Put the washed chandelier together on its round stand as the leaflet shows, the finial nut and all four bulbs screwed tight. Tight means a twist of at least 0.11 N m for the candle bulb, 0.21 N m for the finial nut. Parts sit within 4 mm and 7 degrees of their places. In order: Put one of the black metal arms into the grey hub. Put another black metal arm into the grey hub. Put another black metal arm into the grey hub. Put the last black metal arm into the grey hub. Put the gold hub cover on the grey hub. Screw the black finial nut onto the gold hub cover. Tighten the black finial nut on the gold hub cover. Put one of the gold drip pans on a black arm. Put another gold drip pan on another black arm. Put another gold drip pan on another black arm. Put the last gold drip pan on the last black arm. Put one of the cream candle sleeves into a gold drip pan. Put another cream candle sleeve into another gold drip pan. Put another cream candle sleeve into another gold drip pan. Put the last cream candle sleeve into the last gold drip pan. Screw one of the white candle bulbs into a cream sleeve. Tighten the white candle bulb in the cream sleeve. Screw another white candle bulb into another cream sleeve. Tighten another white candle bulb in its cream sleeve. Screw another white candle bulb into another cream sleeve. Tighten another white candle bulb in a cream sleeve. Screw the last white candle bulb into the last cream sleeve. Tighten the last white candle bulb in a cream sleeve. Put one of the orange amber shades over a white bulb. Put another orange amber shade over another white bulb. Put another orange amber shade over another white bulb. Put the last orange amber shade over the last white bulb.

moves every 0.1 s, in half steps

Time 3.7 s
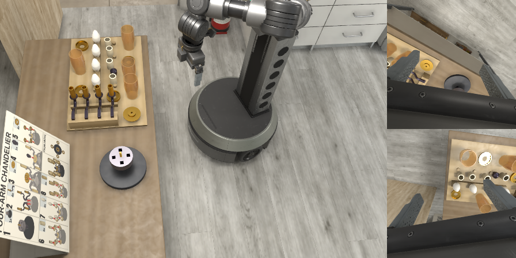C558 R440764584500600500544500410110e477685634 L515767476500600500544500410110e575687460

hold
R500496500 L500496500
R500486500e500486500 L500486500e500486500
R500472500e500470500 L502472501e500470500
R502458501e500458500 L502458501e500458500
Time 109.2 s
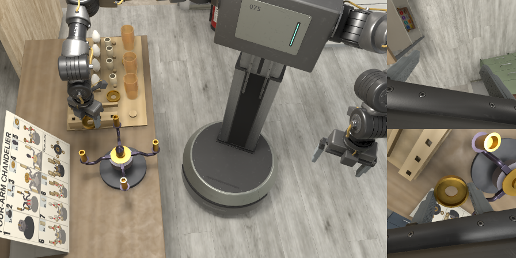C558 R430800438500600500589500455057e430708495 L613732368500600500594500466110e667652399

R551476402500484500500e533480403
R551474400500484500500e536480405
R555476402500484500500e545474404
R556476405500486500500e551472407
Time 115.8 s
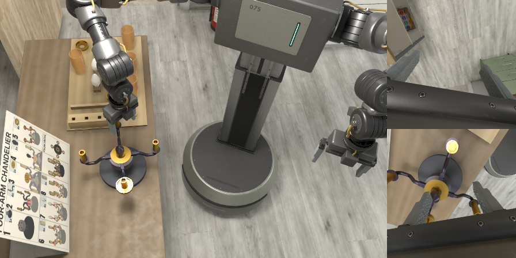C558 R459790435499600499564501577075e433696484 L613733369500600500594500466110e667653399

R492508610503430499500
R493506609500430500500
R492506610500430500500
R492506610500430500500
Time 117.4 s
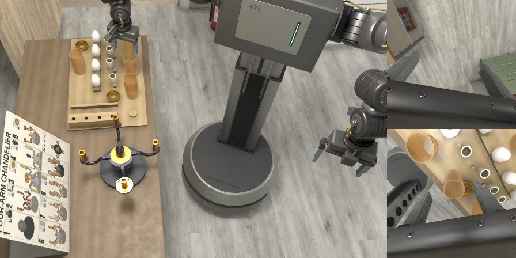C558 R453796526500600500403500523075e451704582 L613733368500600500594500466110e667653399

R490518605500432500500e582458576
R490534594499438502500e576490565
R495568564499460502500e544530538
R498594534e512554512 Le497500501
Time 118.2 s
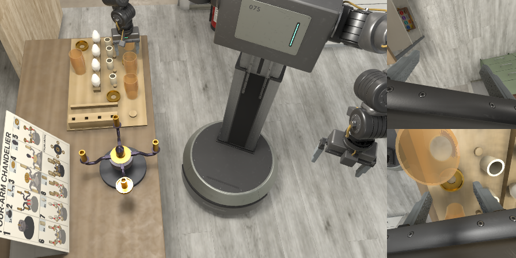C558 R451825546500600500402500481075e463716593 L613733368500600500594500466110e667652399

R503534499
hold
hold
hold
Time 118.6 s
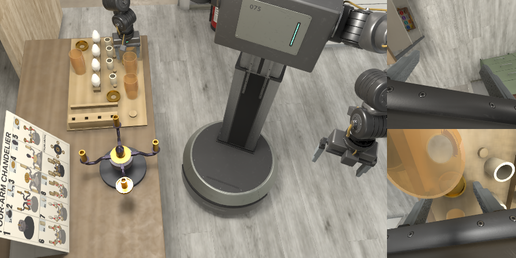C558 R451829546500600500402500481075e463720592 L613733369500600500594500466110e667652399

hold
hold
R499520502
R499538502e504534495
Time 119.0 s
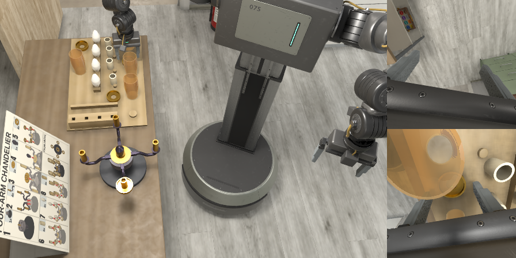C558 R451831546500600500402500481075e463720592 L613733369500600500594500466110e667652399

R500542500e530562507
R500534500e544570513
R502522501e533550508
hold
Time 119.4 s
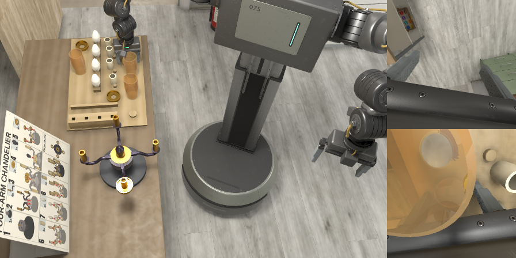C558 R451838547500600500402500482075e470732593 L613733369500600500594500466110e667653399

hold
R500498500500500500474
hold
R500500500
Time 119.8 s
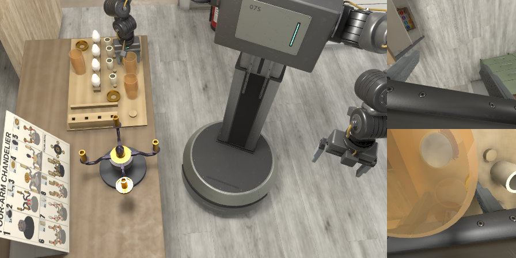C558 R451838547500600500402500481070e470732594 L613733368500600500594500466110e667652399

hold
hold
hold
R500498500
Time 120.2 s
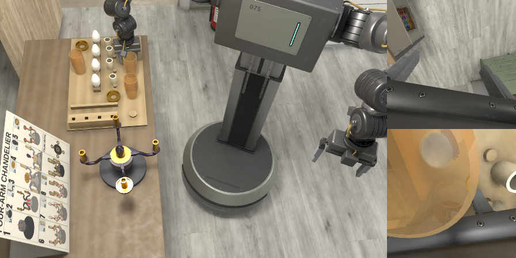C558 R451838547500600500402500481057e470732594 L613733369500600500594500466110e667652399

R500482500
R500466500
R500458500
R501460498e498474505
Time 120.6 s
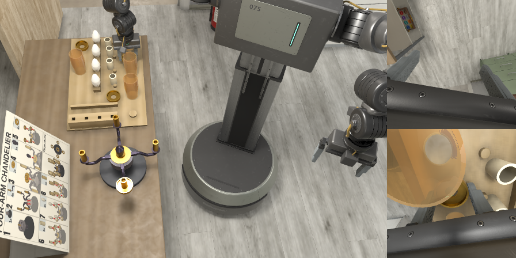C558 R451831547500600500402500482057e469728594 L613733369500600500594500466110e667652399

R501474498
R500490500
hold
hold
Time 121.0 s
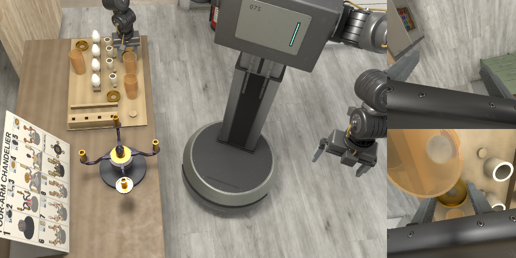C558 R451829546500600500402500482057e469726595 L613733369500600500594500466110e667652399

R489474500
R476442500
R465416500e487446501
R460406495e486444498
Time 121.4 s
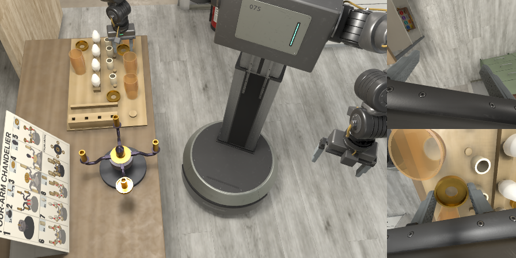C558 R446817546500600500402500481057e467719595 L613733369500600500594500466110e667652399

R461404474e466434483
R470416445e443434461
R486444415e423450437
R499470394e414470418 Le500496500
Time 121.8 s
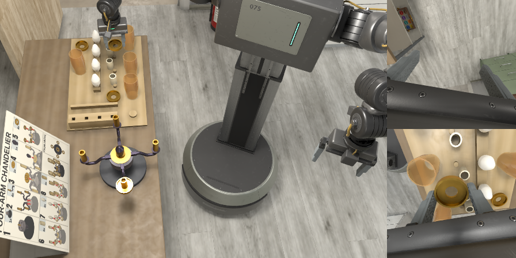C558 R441802534500600500402500482057e457706588 L613732369500600500594500466110e667652399

R508486385e414492404
R511490382e418510399
R510488386
R512488387
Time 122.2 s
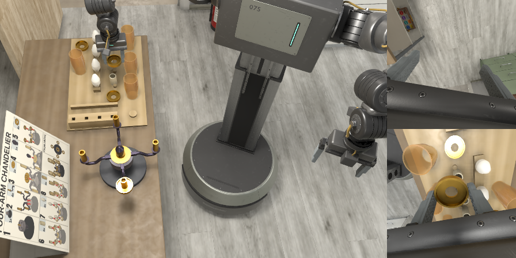C558 R443799510500600500402500482057e441706568 L613733369500600500594500466110e667652399

R516488387
R520490386
R525490386
R530488389
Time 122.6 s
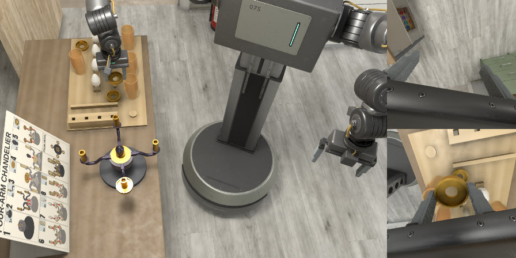C558 R447797487500600500402500482057e430709544 L613733369500600500594500466110e667652399

R536486391e474500372
R542488396e485494373
R548488399e493484370
R554488399e504470368 Le502500501
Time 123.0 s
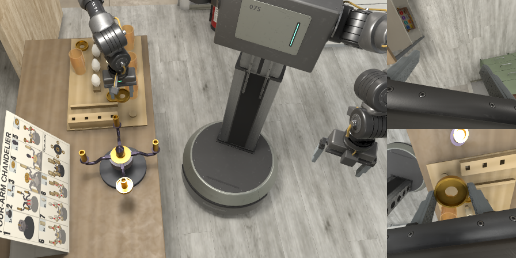C558 R456795465500600500402500482057e427708517 L613733369500600500594500466110e667652399

R558486401e513464368 Le498500499
R562488405e526464369
R570488409e535468373
R569488410e543474381
